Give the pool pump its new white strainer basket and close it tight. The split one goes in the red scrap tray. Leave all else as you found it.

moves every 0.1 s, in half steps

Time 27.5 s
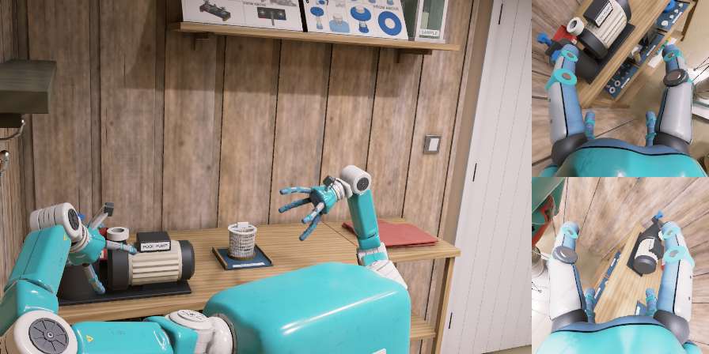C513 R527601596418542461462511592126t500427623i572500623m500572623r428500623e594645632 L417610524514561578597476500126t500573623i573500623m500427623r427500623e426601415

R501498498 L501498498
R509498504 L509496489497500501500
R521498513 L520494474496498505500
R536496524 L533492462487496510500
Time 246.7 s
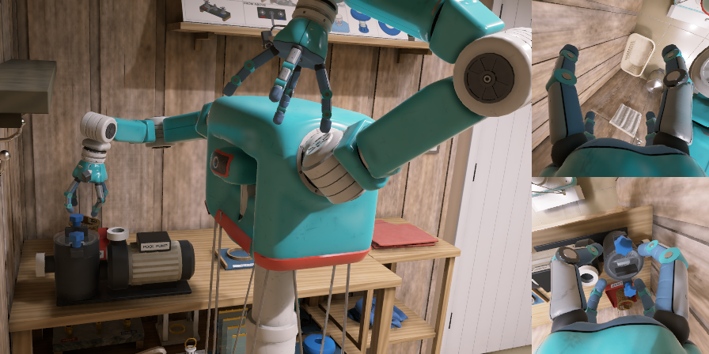C513 R389600580482598497419487558066t500460623i539500623m500539623r461500623e425559648 L505513441468591472508532595126t500573623i573500623m500427623r427500623e571495412

hold
hold
hold
hold
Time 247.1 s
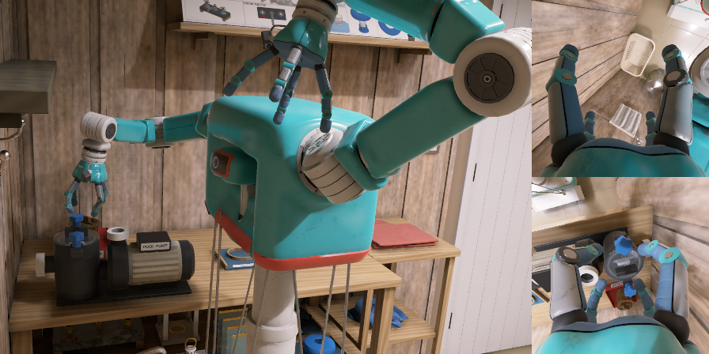C513 R389600580482598497419487558066t500460623i539500623m500539623r460500623e425559648 L505513441468591472508532595126t500573623i573500623m500427623r427500623e571495412

done
